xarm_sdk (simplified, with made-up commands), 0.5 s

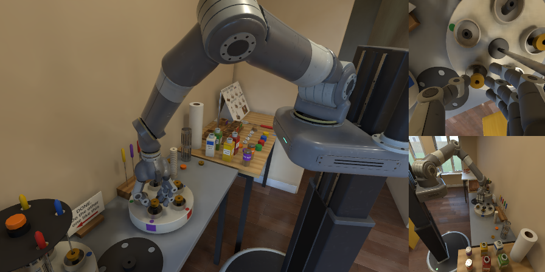R 556 44 123, 0 0 -100, -83 -56 1, 25, tips 0 -24 176, 30 32 178, 0 24 179, -30 31 178. Base. Camera 369 643 677, 3 -90 -44, -100 -6 5
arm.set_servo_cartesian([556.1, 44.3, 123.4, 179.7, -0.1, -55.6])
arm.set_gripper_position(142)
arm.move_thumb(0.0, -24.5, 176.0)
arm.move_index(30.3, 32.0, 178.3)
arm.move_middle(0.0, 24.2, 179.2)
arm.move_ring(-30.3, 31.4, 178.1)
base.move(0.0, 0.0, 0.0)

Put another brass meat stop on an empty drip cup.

arm.set_servo_cartesian([556.2, 44.5, 107.9, 179.7, -0.1, -55.6])
arm.set_gripper_position(61)
arm.move_thumb(0.0, -17.5, 174.2)
arm.move_index(30.3, 31.9, 178.4)
arm.move_middle(0.0, 13.1, 176.4)
arm.move_ring(-30.3, 31.3, 178.2)
base.move(0.1, 0.0, 0.0)
